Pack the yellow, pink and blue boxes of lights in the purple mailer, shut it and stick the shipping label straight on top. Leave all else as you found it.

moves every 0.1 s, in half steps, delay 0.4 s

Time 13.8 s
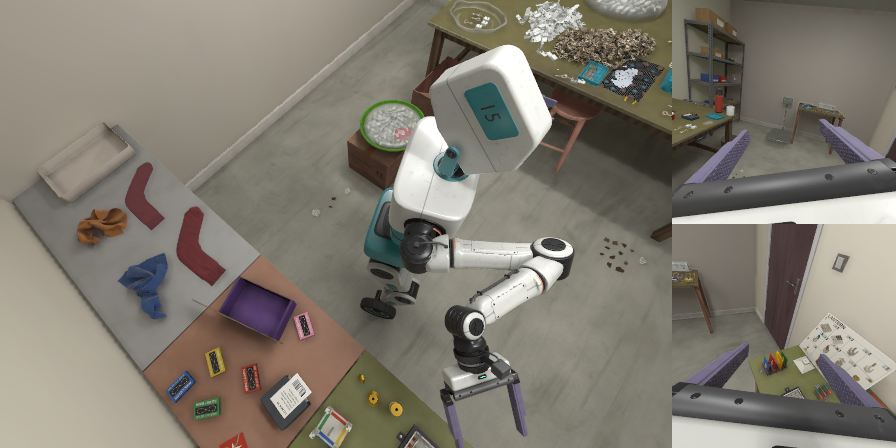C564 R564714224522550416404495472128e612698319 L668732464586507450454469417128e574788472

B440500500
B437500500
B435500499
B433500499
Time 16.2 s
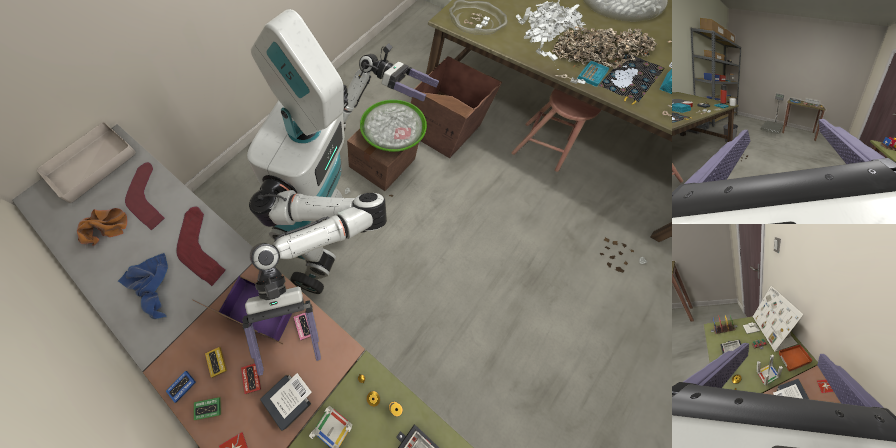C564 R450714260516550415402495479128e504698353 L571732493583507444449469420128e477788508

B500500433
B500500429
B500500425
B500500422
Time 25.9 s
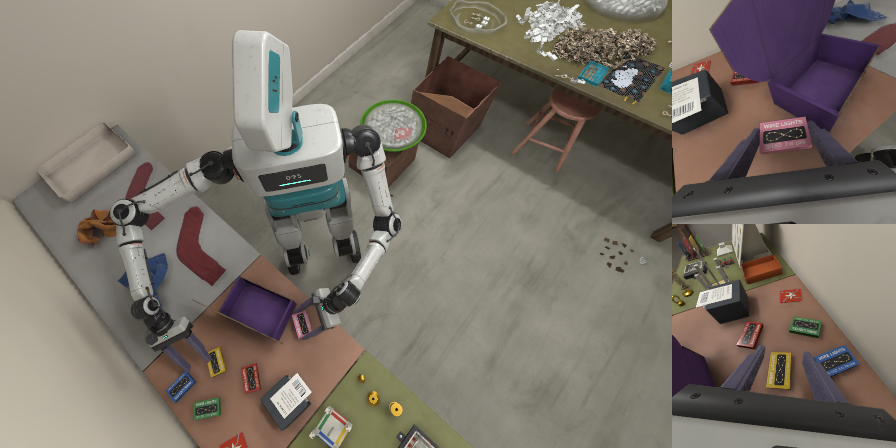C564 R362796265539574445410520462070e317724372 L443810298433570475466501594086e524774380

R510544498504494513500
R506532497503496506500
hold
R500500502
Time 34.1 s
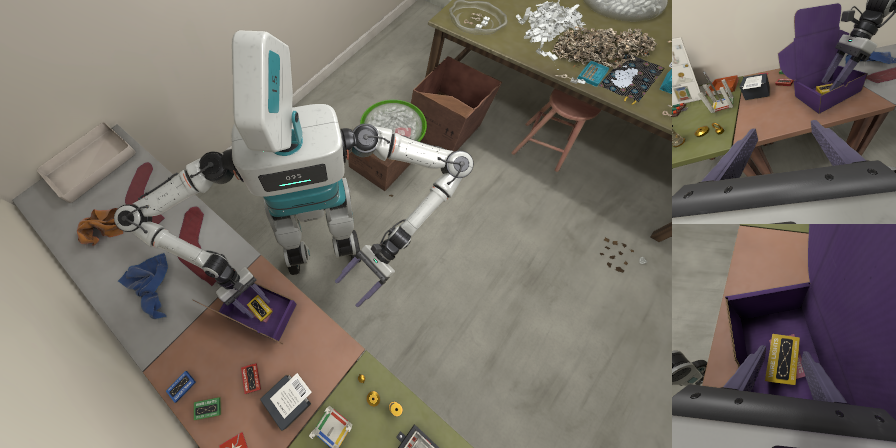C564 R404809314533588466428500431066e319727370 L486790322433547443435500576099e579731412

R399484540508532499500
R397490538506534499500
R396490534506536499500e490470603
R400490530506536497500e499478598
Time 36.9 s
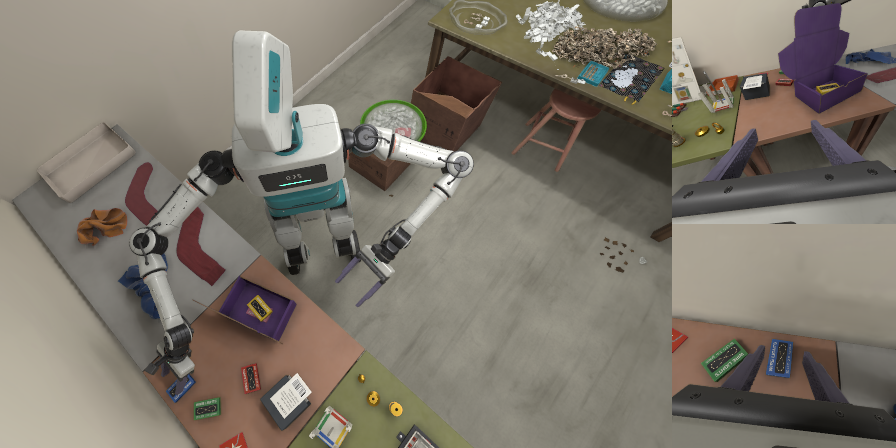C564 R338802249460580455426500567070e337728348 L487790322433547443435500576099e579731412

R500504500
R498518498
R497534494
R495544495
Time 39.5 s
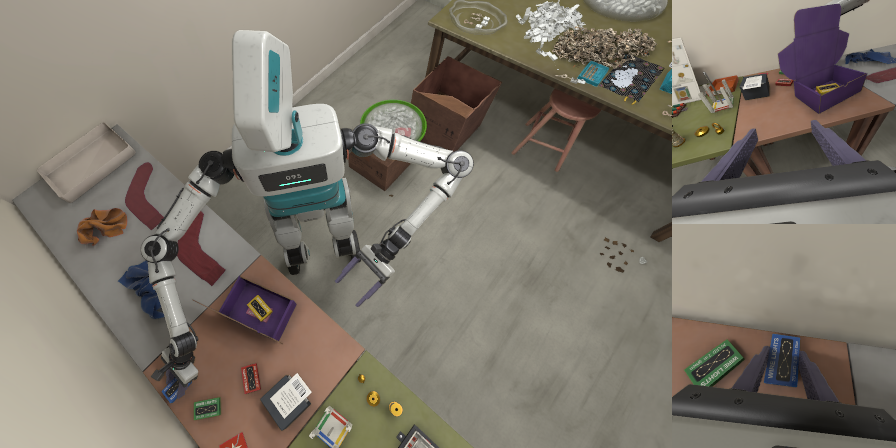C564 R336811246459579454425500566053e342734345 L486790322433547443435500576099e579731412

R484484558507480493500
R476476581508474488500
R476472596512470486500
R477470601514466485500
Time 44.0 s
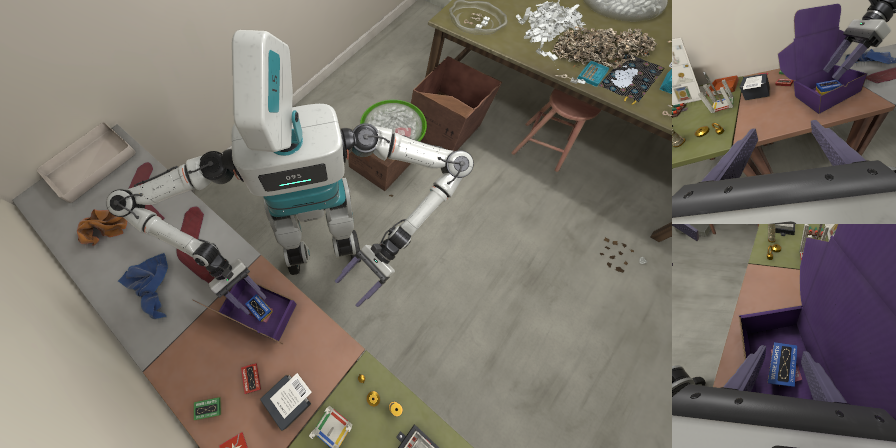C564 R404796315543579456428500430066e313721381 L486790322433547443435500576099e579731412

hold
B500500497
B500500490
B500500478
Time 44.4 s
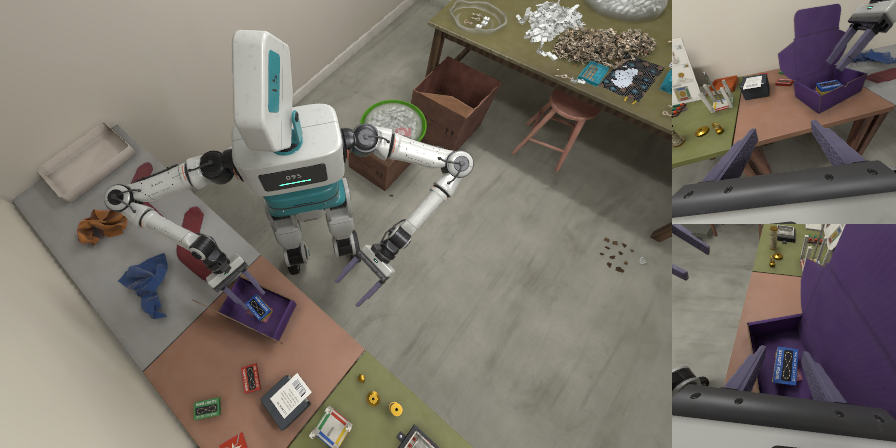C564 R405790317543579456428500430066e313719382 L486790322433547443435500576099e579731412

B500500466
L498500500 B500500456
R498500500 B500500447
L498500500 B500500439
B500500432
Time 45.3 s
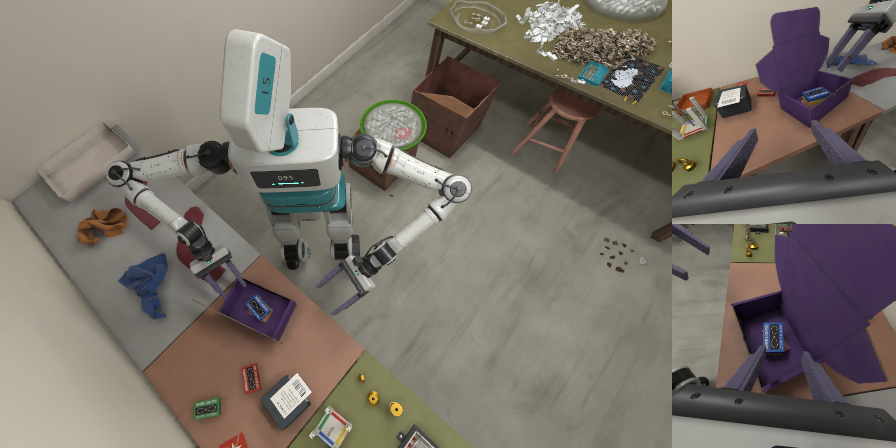C564 R384790326533579448416500445066e306719409 L465790315423547457451500587099e573731386

B500500428
B500500432
B500500438
L502500500 B500500446
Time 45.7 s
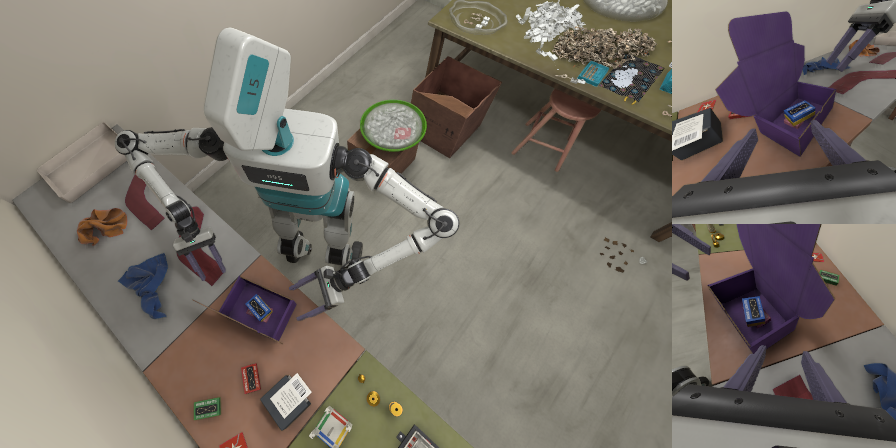C564 R362790343521579442406500466066e305719441 L437790314415547476473500596099e559731357

B500500455
B500500465
R500500498 L502500500 B500500476
B500500487
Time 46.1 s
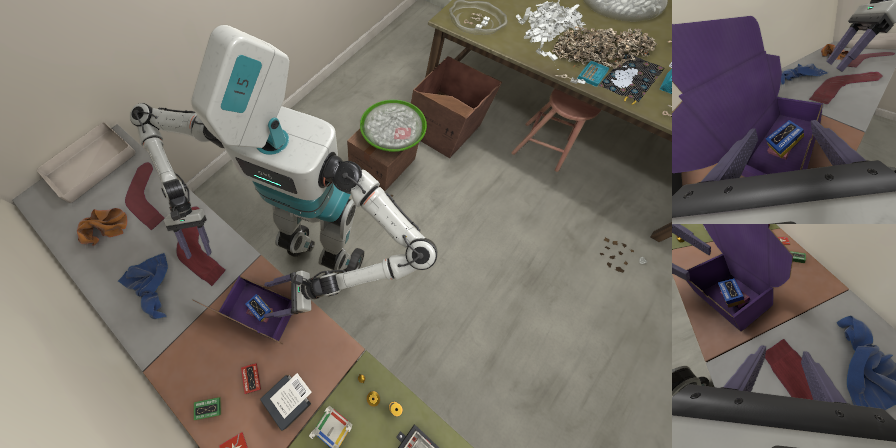C564 R345790362508579439401500487066e310719470 L413790317412547494494500600099e541731334

R502500498 L502500500
hold
hold
hold
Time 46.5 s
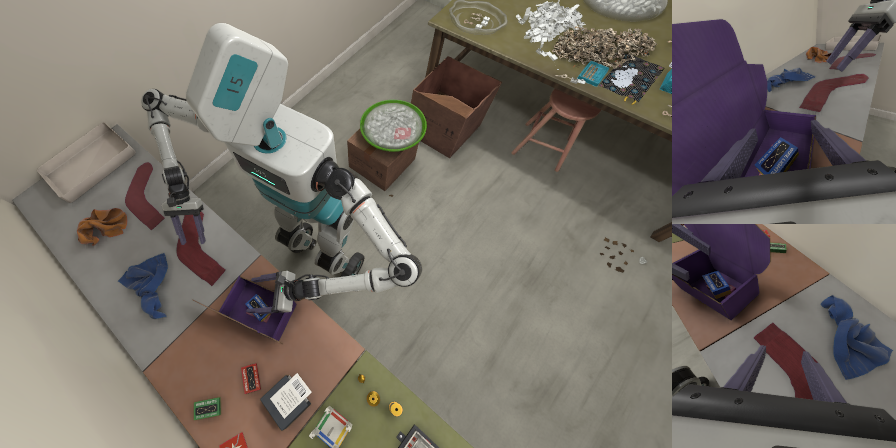C564 R338790374501579438400500498066e316719485 L401790322412547504505500600099e530731324

hold
R505484483498490498464 L527494491500500498460
R512466465498478498500 L558488482499502496460
R519458448498470498500 L581482474499504494460
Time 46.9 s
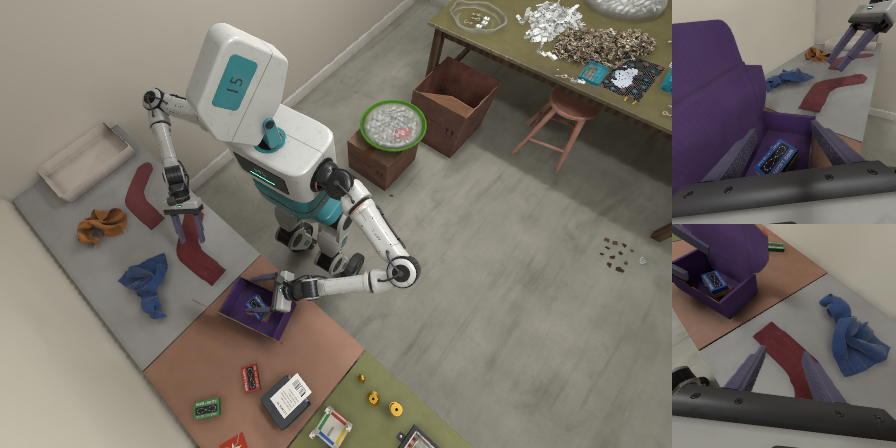C564 R338790374501579439400500499066e316719485 L400790322412547505506500600099e529731323

R524456437495464497500 L590478470499504494500
R523458433493462497500 L594476467497506496460
R522462431493464497500 L591476464497506496471
R524464431495464497500 L588476456500508498500
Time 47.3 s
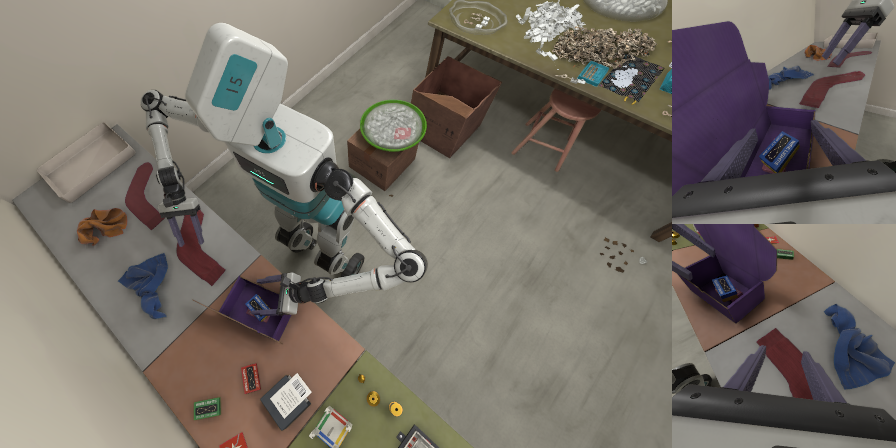C564 R340785369508578438401501488057e315719483 L409788319413549505506500600099e535729326

R526466430495464497500 L582478447502510502500
R524466431493464497500 L567480431506514509500
R524468431493462497500 L547482421507518515500
R524470429495462497500 L521482411505520515500
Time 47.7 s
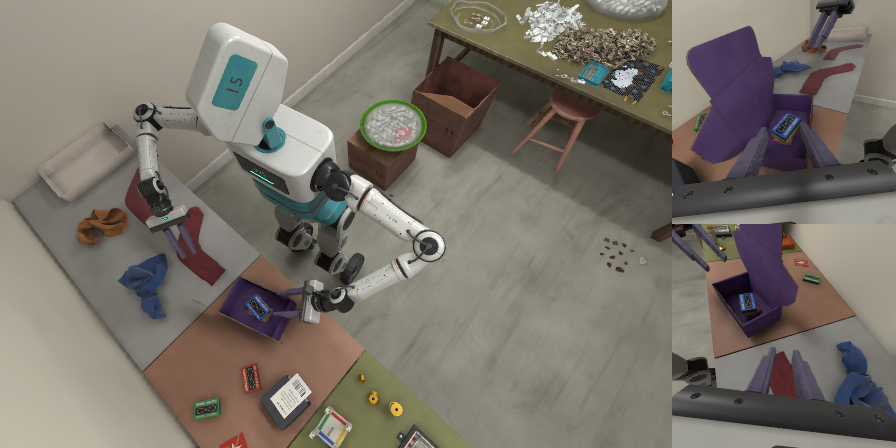C564 R345776354527575440408502460030e311721470 L429783311415552508510502599058e547720337

R522470431495464497500e511500403 L500484407504520513500
R521470435493466497500 L486486409504518510500
R520472438493468497500 L475488417501514508500
R521476444495472497500 L464494431501512506500
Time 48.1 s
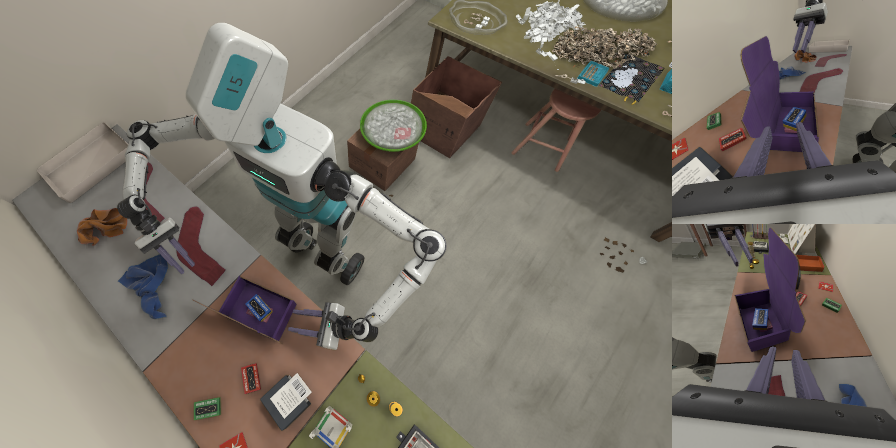C564 R350768338546572448424502436030e309723450 L443778295413545520522499598045e547720337

R521480446496474499500 L452502445501512504500
R521486448496476499500 L446504457501510504500
R529502454496482499500 L444510479500506502500
R536516463498488498500 L445518501
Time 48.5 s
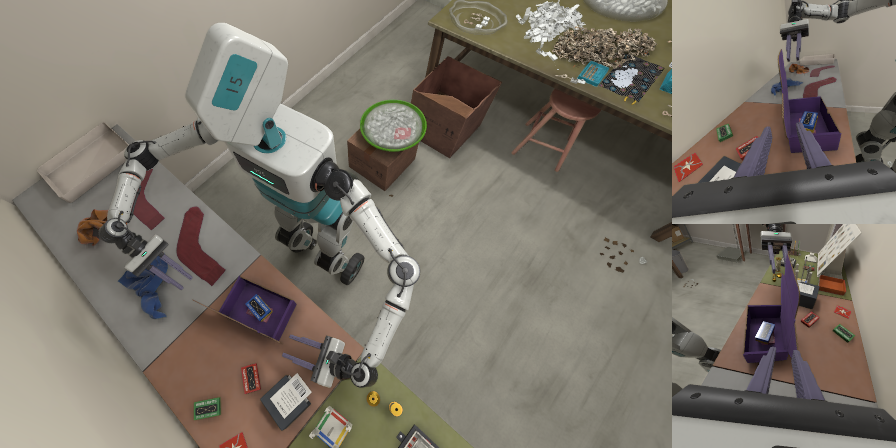C564 R355762324560569460443502418030e313723428 L440775275413537532534499594045e529731323

R525516479498494500500 L465514506
R509506492
hold
L500500500500500500500
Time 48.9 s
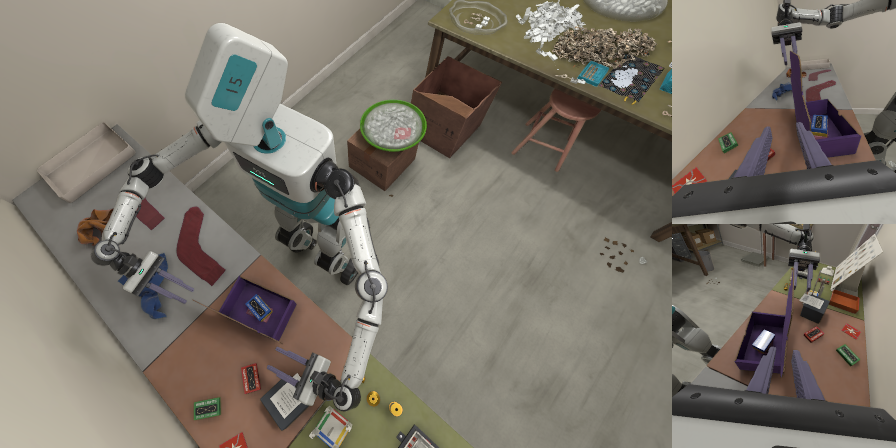C564 R361761313568567469458500409030e321723410 L428776269414534538541500591045e506736314

hold
hold
R517516491
R534534484
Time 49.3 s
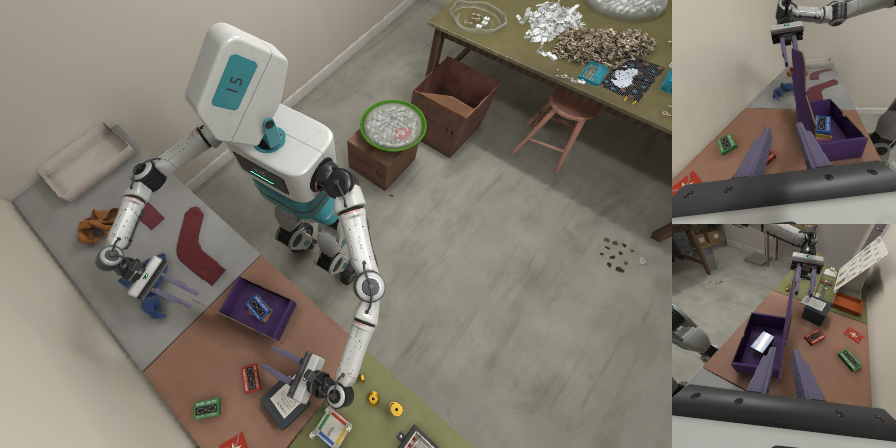C564 R363762311568567470460500409030e324724406 L425777269414534538540500591045e505737314

R545544480
R547544480
R549544479
R547544480
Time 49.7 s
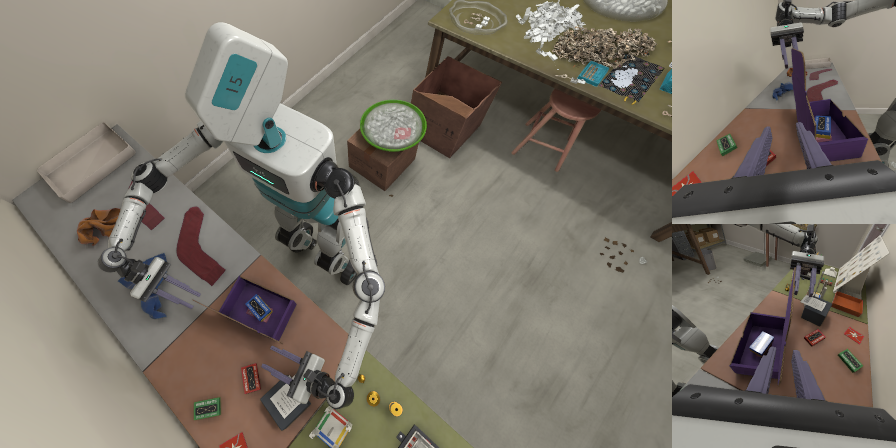C564 R366764310568567470460500409030e325724406 L425777269414534538541500591045e504737314

R541542481
R536534484
R521520492500500500500
hold
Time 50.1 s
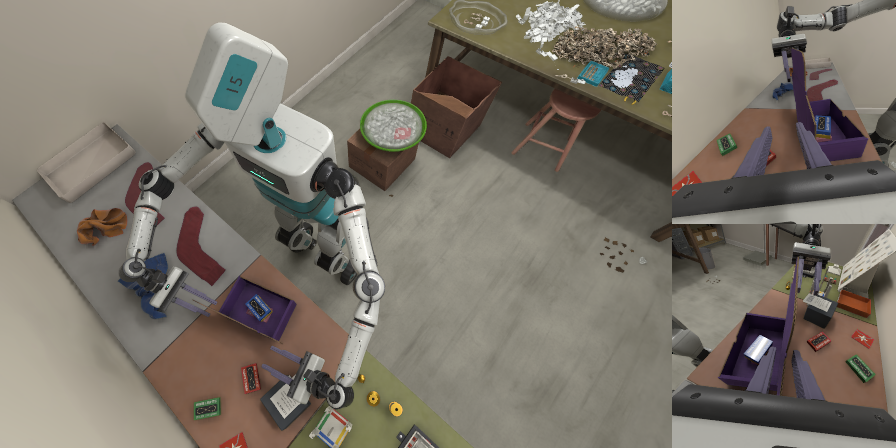C564 R378775305568567470460500409030e330730400 L425777269414534538541500591045e504737314

hold
R500500500500500500470
hold
hold
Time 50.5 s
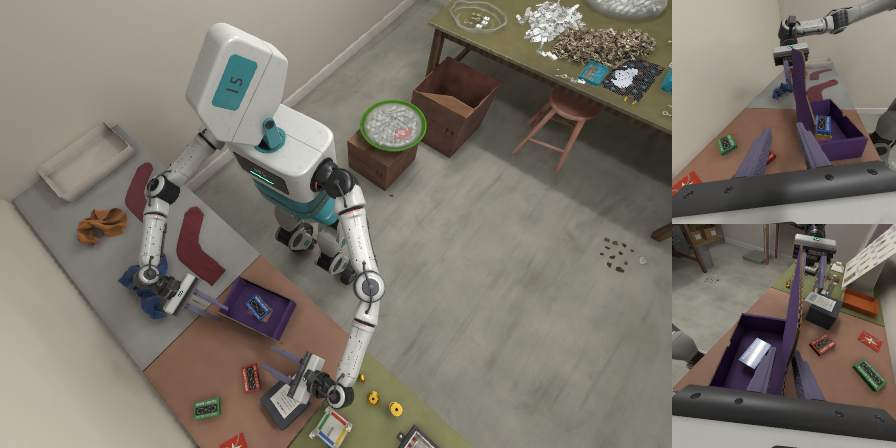C564 R383780303568567470460500409030e333733398 L425777269414534538541500591045e504737314

hold
hold
hold
L503500504
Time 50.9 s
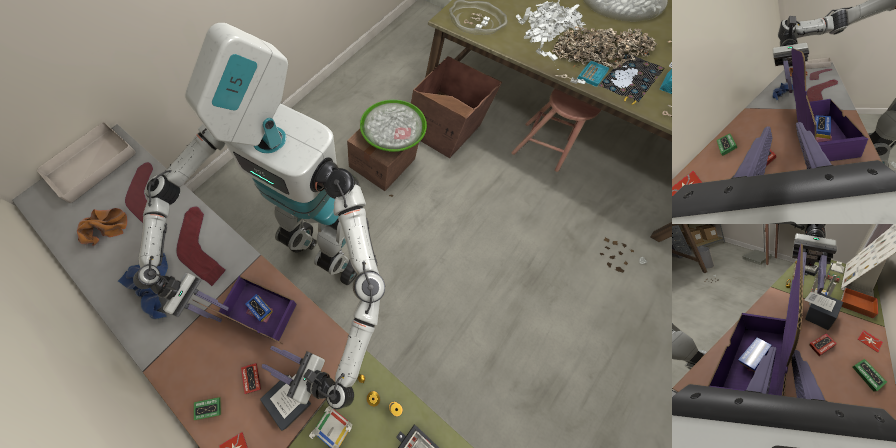C564 R383780303568567470460500409030e333733398 L425777269414534538540500591045e504737314

L505502519
L510502537
L510500547e567492521
L507500550e561488522
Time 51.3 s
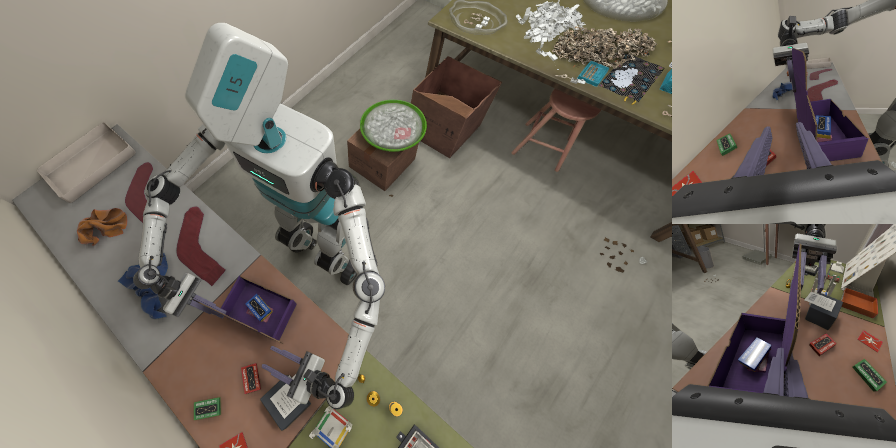C564 R383780303568567470460500409002e333733398 L425777269414534538541500591045e504737314

L497500551
L485502551
L473504545
L464506541
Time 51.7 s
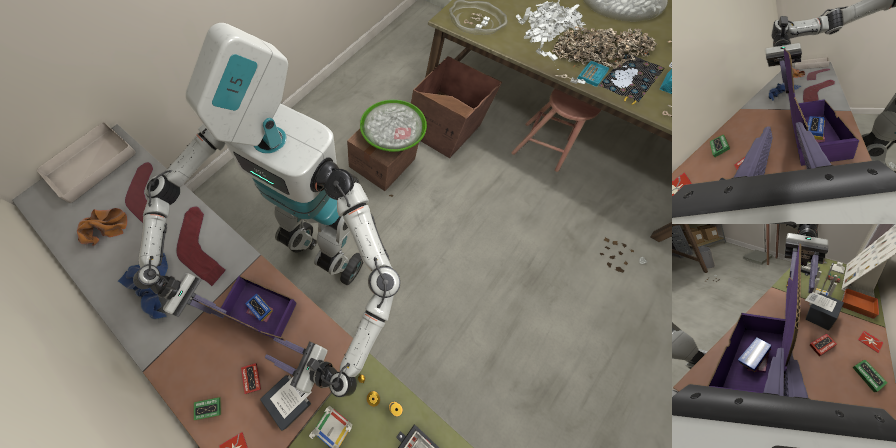C564 R383780303568567471461500408002e333733398 L427778277414535538540500592045e515736317

L457510532
L452514527
L447512523
L447512521
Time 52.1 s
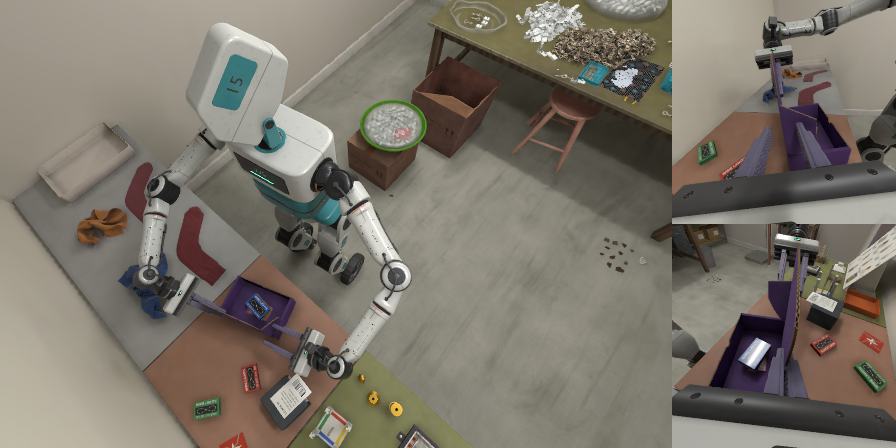C564 R383780303568567471461500408003e334733398 L422778289414534538540500592045e524735321

L446510518
L447506511
L450502507
L456500504
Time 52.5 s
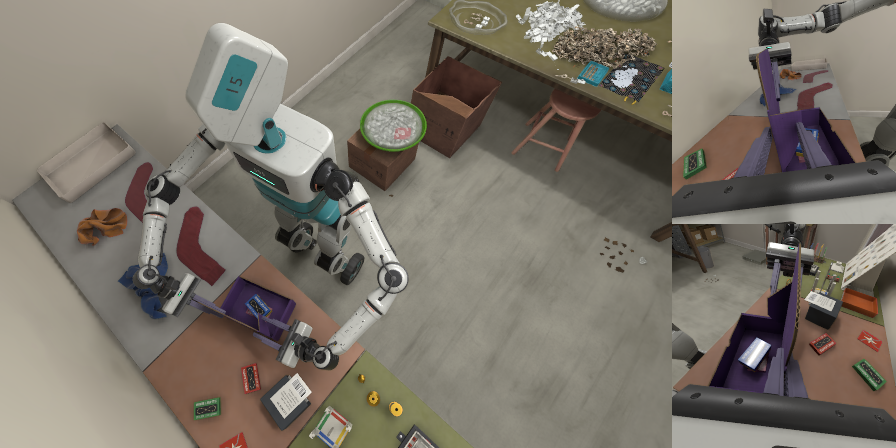C564 R382780303568567470460500409002e333733398 L413780294414534538541500591045e522737320

L474500501
hold
hold
L502502500500500500460
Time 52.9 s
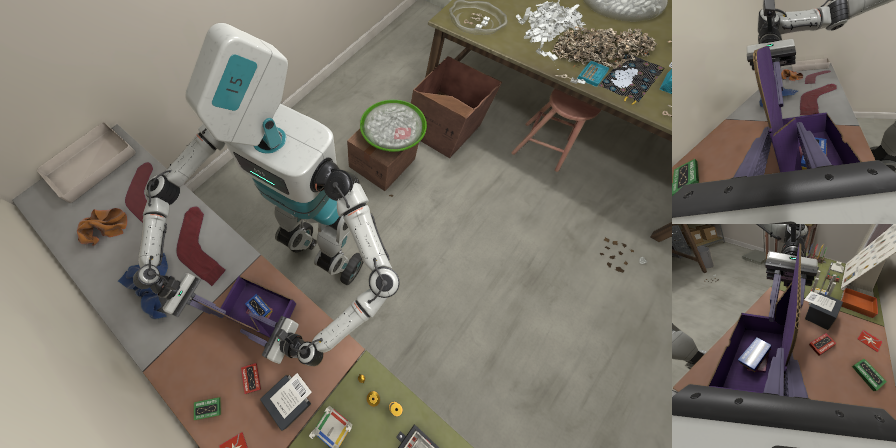C564 R383780303568567470459500409002e333733398 L402782296414534539541500591046e516740318

L500502500500500500460
L500502500500500500460
L502500498500498500466
hold
L502500498500500500500
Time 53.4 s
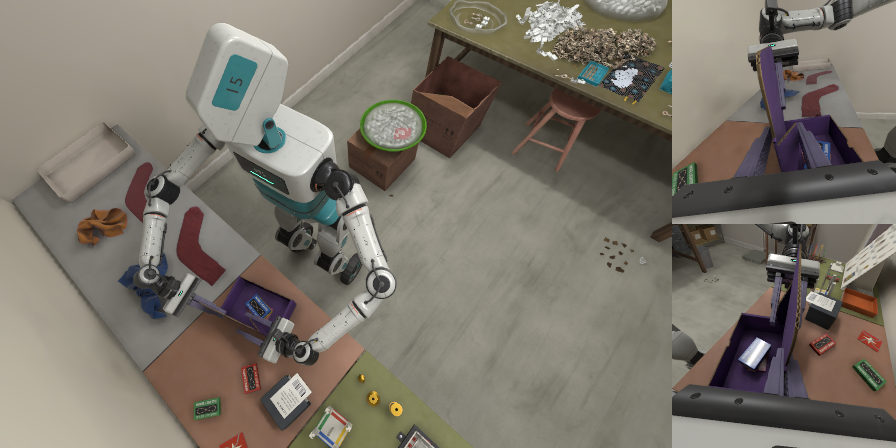C564 R383780303568567470459500409002e333733398 L400782296414534538541500591046e513740318

hold
hold
R496500501500500500527
hold
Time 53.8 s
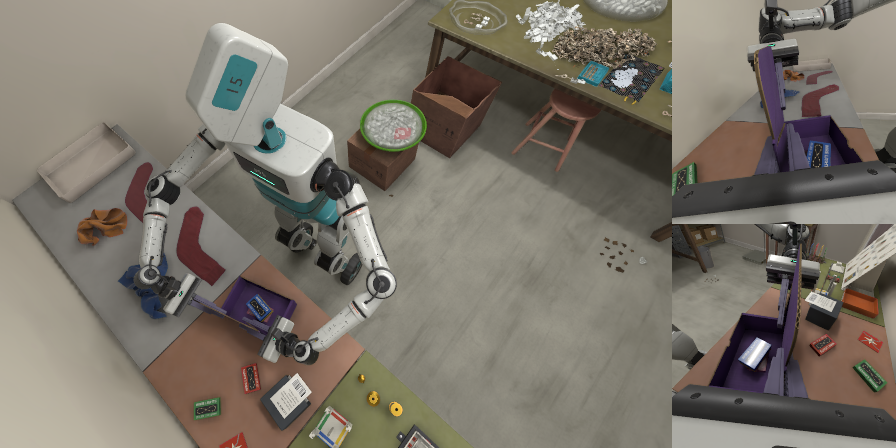C564 R383780303568567470460500408002e333733398 L399782297414534538540500591011e513741318

hold
hold
R496498501
R474494513
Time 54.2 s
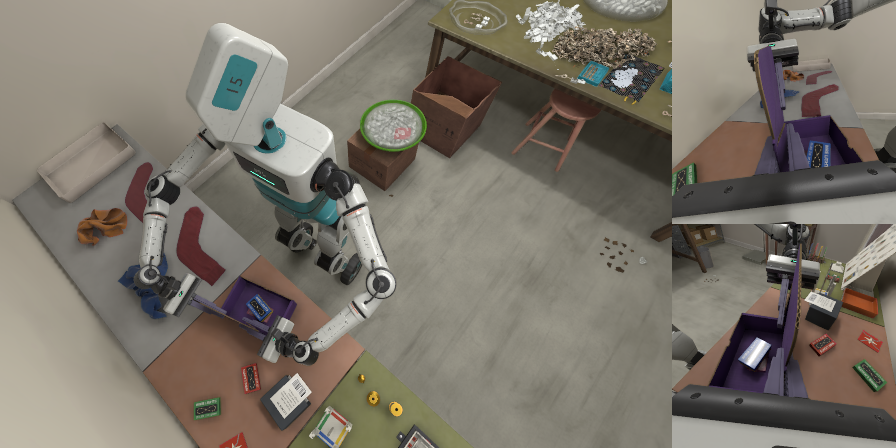C564 R383780303568567470459500409005e333733398 L399782297414534538541500591011e513741318

R446490528
R424488542
R417486547
R436494550
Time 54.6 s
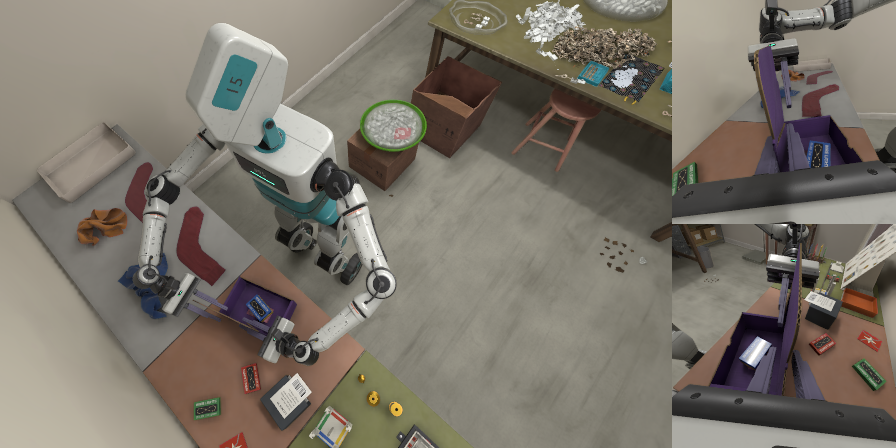C564 R382780303568567470459500409029e333733398 L400782296414534538540500591011e513741318

R466506551e467498544
R495508541
R512508532
R525506526
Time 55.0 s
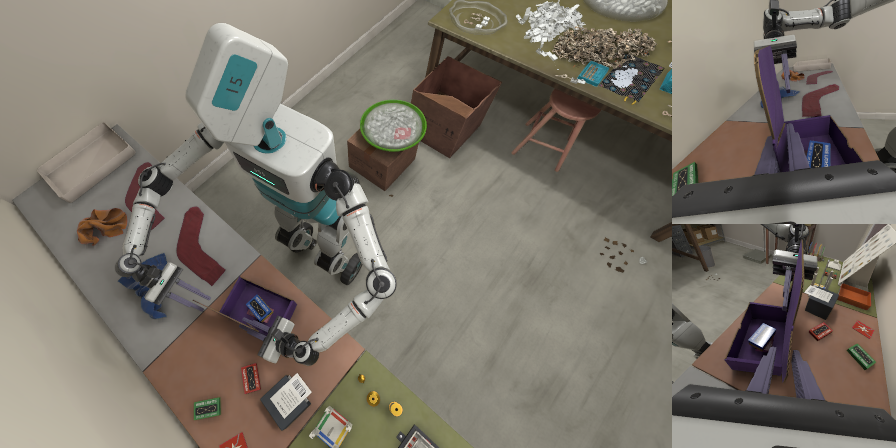C564 R365777312568567469459499409029e325732407 L400782296414534538540500591011e513741318

R532506523
R540508519 L502500498496496501500
R544510521 L505500503489496504500
R547514522 L506502509481496507500e532492511
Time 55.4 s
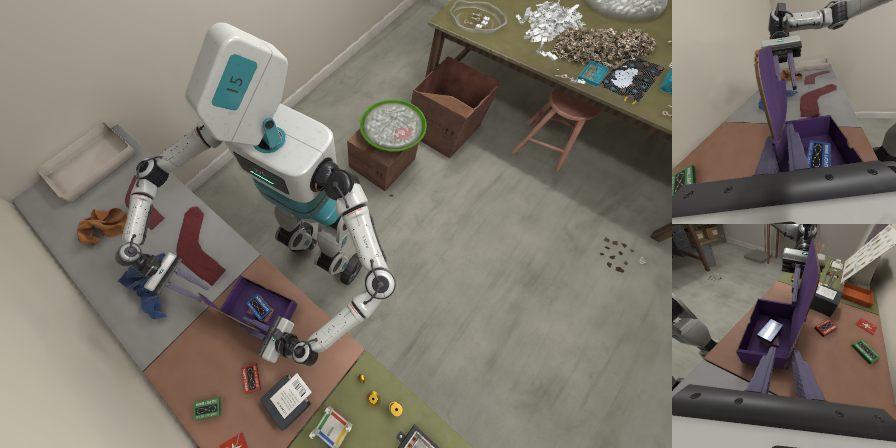C564 R365778320568567469459499409030e320732416 L399782297415534540542500591011e513741317

R547516522 L506504513473496511500
R538516520 L507506519471498511500
R528516520 L508506521470498511500
R522520521 L508508521468500514500
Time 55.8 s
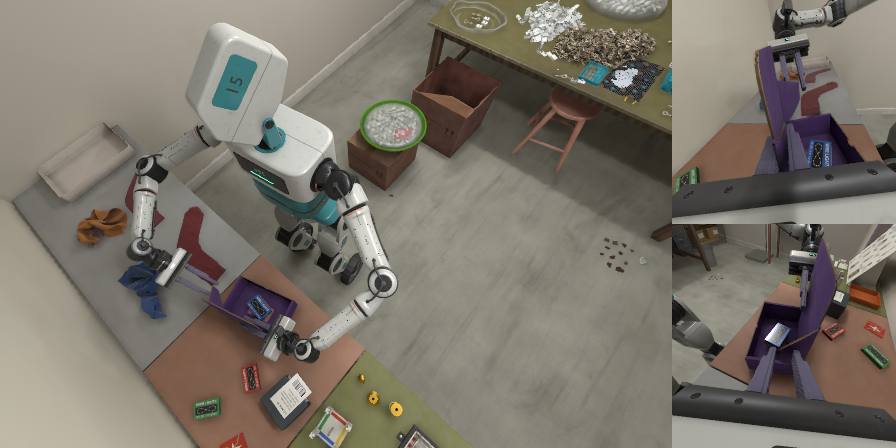C564 R373780325567567469459499409030e318733420 L400782298414534537542507591011e515741318

R516524520 L508512521468502514500
R511526518 L508514521468502514500
R509526517 L508514521468500514500
R509528517 L508516521468500514500
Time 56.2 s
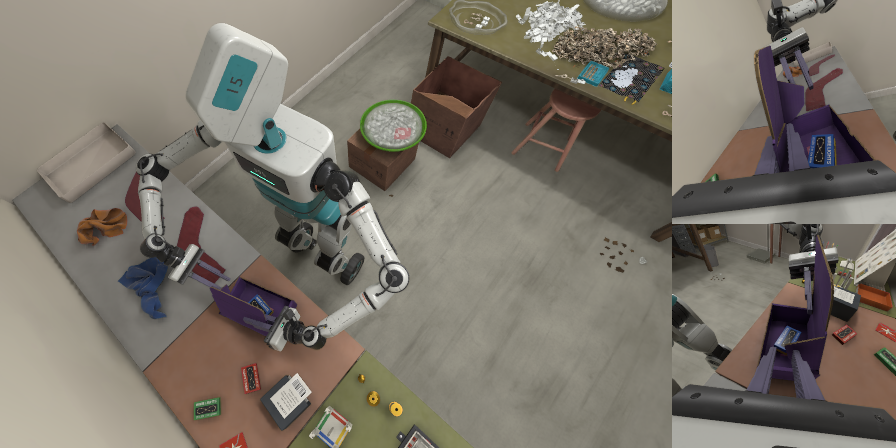C564 R380783330568567470459500409029e317735423 L402783302410532528538531587011e523740322

R507526515 L507516519468502514500
R506522511 L504512513475502510500
R499512506 L502510510485502507500
R476494512 L501508508489502506500
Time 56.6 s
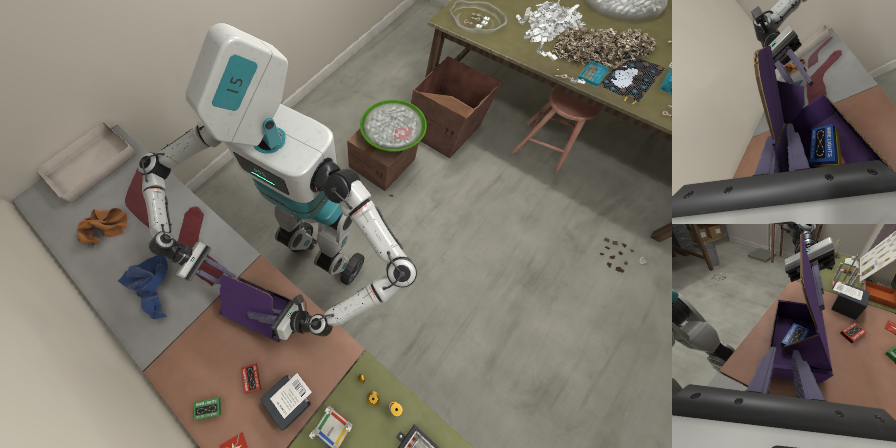C564 R383789334568567470459500409029e316737426 L404786306406528520533556576011e529743327

R454474518500504500470 L501508506489500506500
R460440515500514498500 L501508506487500506500
R476410504497526496500e476452547 L501508506489500506500
R493400495497534496500
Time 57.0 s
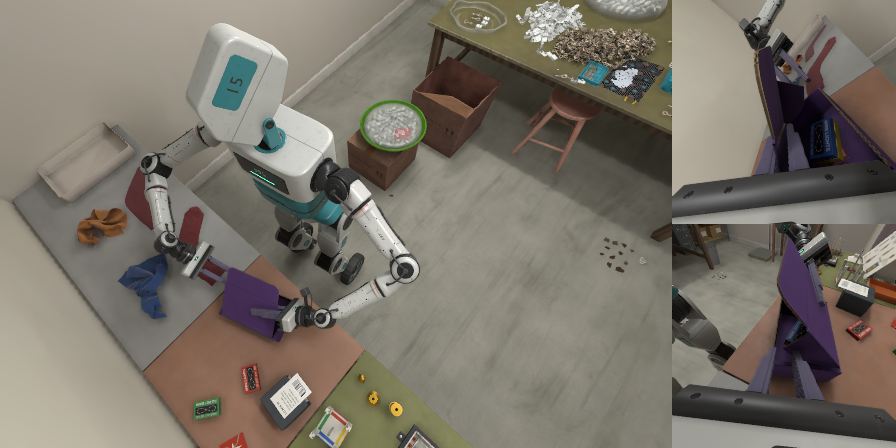C564 R383793336568567470459500409029e316739428 L405788309404525516529570565011e532746331

R512404490497534496500 L500502500498498500500
R545432478497530496500
R573462467497526496500
R591488462499522496500
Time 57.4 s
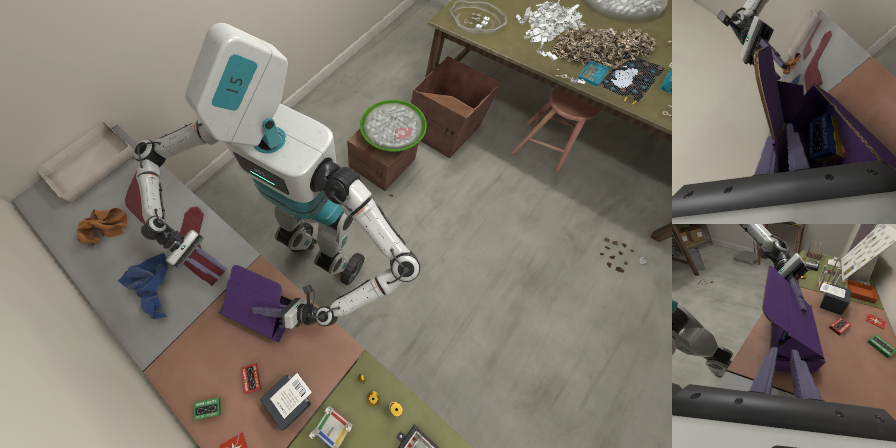C564 R375778339563566459446499416014e312733437 L406789310404522514526576559011e533748333

R597500461499518496500
R599506462499516496500
R595508463497516496500
R580508468498514498500
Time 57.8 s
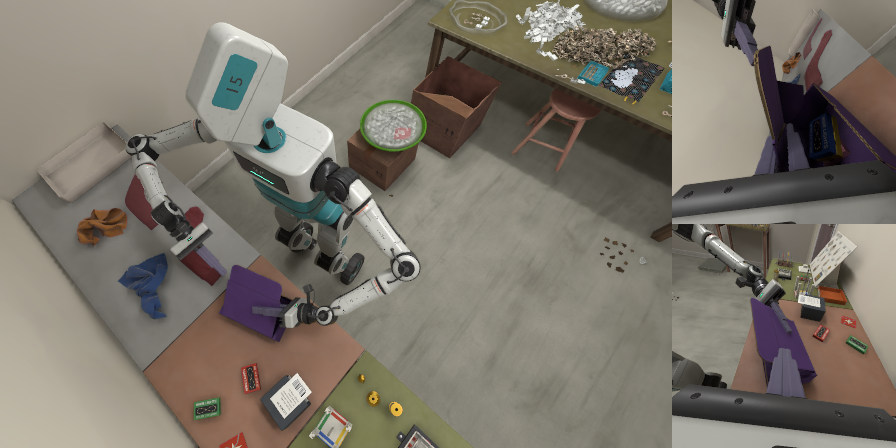C564 R387765333554563445429499429000e311724436 L406790310403522514526576559011e533749333

R559504476500510498500e537514443
R530502487500506498500
hold
R500500500
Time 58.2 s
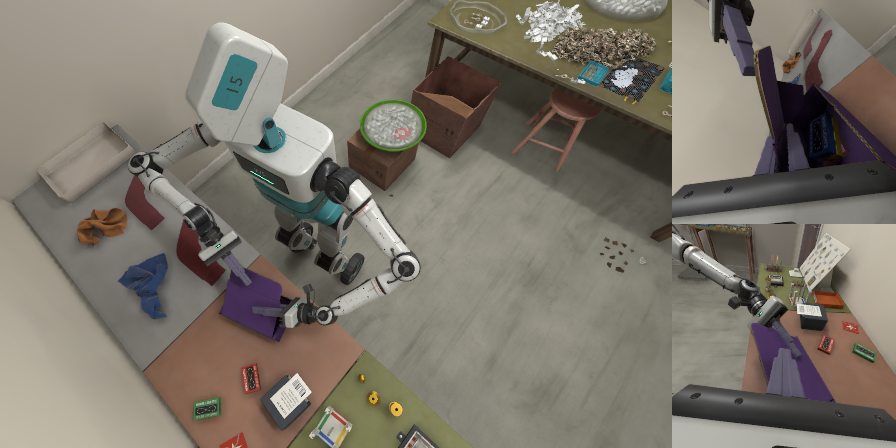C564 R409766325549562438422500438000e318726417 L406790310403522514526576559011e533749334

hold
R500502500
R504514510
R510530521
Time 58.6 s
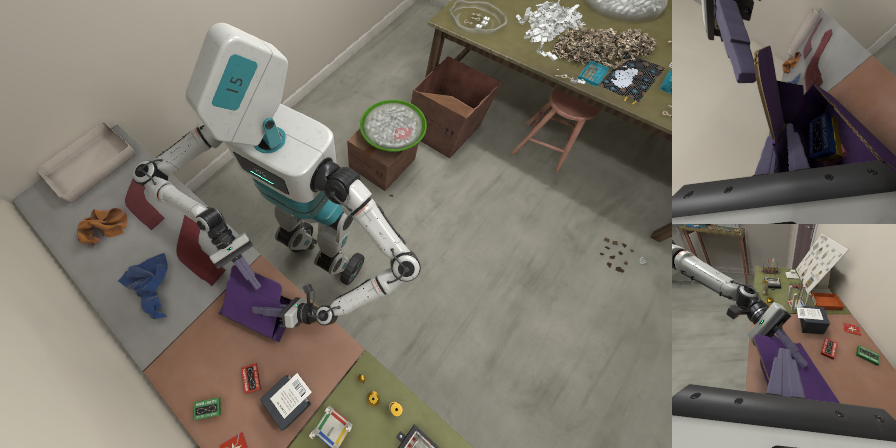C564 R414767322547561436419500441000e322728410 L406790310403522514526577559011e533749333

R514538524
R518542523
R524548522 L500500500500500500500
R525554518e514534498 L500498500500500500500
R509554505e510522498 L500498500
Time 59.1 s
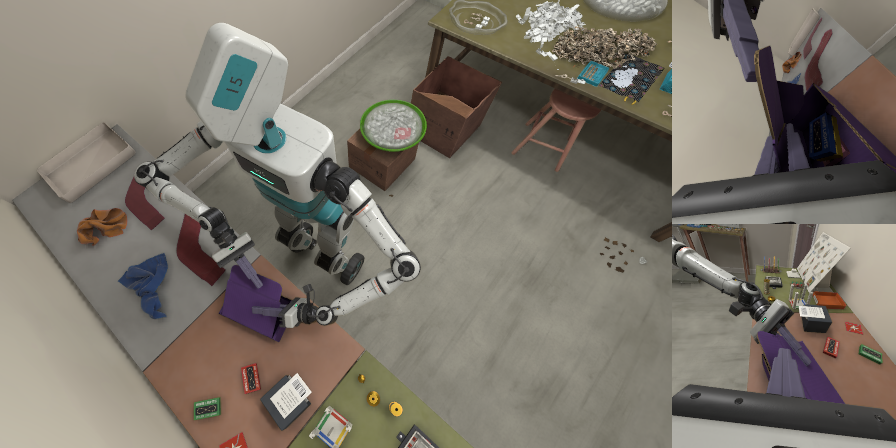C564 R416770324547561436419500441000e323731411 L406790310403522514526577559011e533749334

R494552491502500502500 L500500500500500500500
R486556488 L500502502496500503500
R480558491 L501502504494500503500
R477556496 L501502504494500503500e502514514
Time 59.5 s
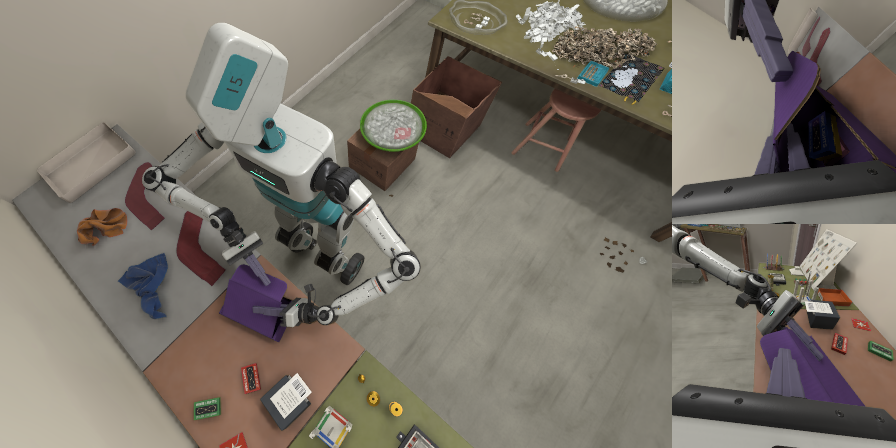C564 R420778328547560436419500441000e324738411 L406790310403521513525579556011e533750334

R479546496 L503506506490500504500e503522520
R487536498 L503512508483500507500
R490530502 L504514510477502510500e500538535
R493518505 L504514510477502510500e495548543
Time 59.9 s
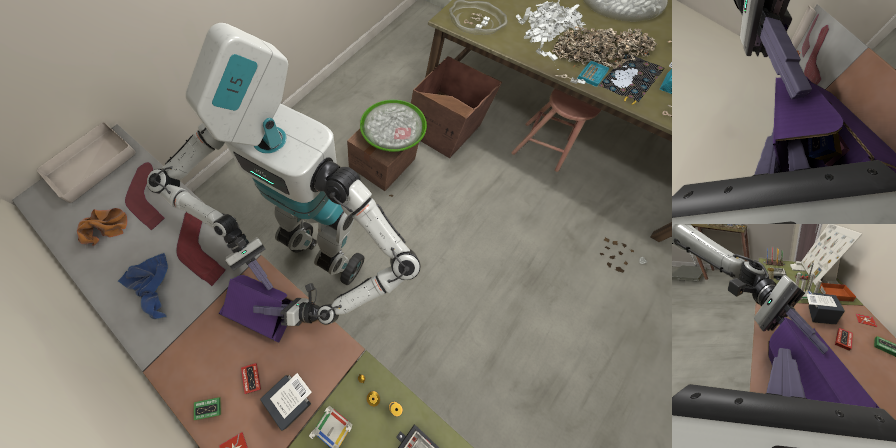C564 R418788327547560436420500440000e325743413 L406791311403520512523581553011e534751335

R493506509 L506516509481502509500e492554548
R493490519 L505514507489502506500e494538536
R493474532 Le497518519
R487456531
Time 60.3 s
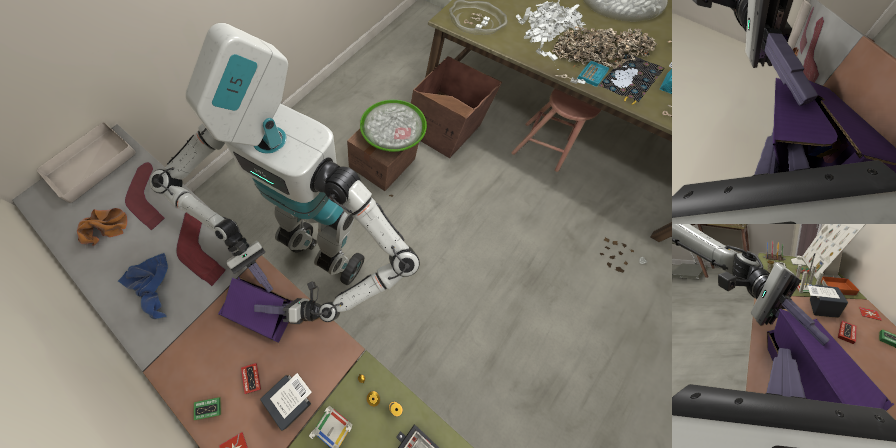C564 R417795327548561436420500440000e325746415 L406793311402516510519588543011e534758341

R477440518
R468436504e471442511
R462442490e475438508
R458468469e484452503
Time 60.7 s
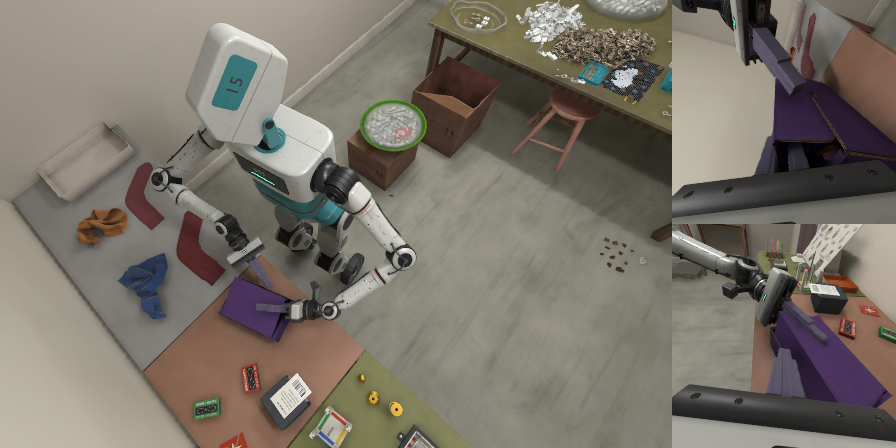C564 R416794332547561436419500441000e323746418 L407794313401513509515593535011e533765347

R453494451
R452512445 L502504500
R459522452 L502502500e497508509
R477532474
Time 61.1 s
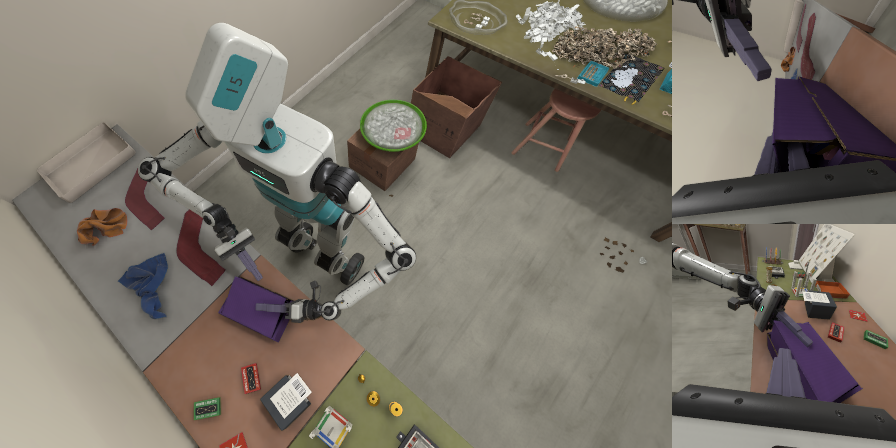C564 R409780334546561436419500441000e318735421 L407794313401513509515593535011e533765347

R495538495
R501526504 L500502500498500500500
hold
R500500500
